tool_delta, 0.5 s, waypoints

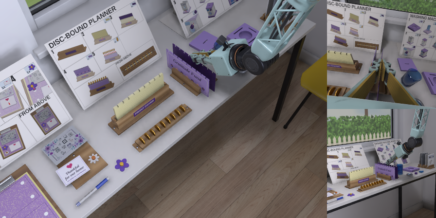R 64 1049 1016, -55 58 60, 74 0 67, 0. Camera 1186, -5 80 59, 100 6 0

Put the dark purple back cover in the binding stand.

R598491435505500496499
